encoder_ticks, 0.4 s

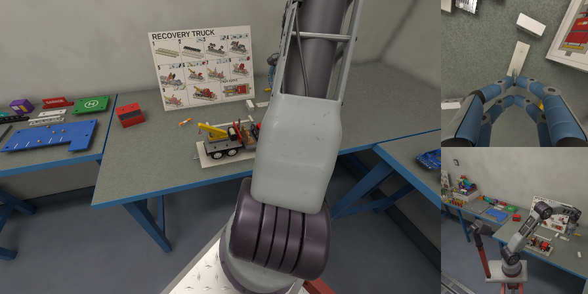R joints 60 38 83 0 60 -50, 629 -550 883, 0 0 -100, 98 -18 0, 2, tips 18 -9 147, 18 9 146, -18 4 146, -18 -7 146. Torso joints 300. Base. Camera 299 134 1271, 48 -48 -73, -71 -70 0
2732,2477,2992,2045,2726,1485,2,18,-9,147,18,9,146,-18,4,146,-18,-7,146,300,0,0,2048

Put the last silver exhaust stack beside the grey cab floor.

2725,2423,3040,2045,2731,1491,0,18,-2,144,18,-1,142,-18,-5,142,-18,2,142,300,0,0,2048
